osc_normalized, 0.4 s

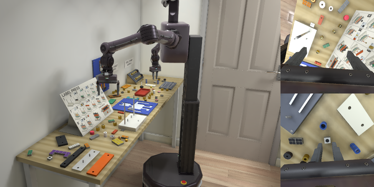R 154 -617 51, 0 0 -100, 88 48 0, 25. L 474 373 232, 0 0 -100, 100 0 0, 110. Base. Camera 224 1854 766, 3 -94 -34, -100 -3 1

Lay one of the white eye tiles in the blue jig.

[-0.003, 0.009, -0.082, 0.000, -0.005, -0.007, 0.49, 0.000, 0.000, 0.000, 0.000, 0.000, 0.000, -1.00, 0.000, 0.000, 0.000]
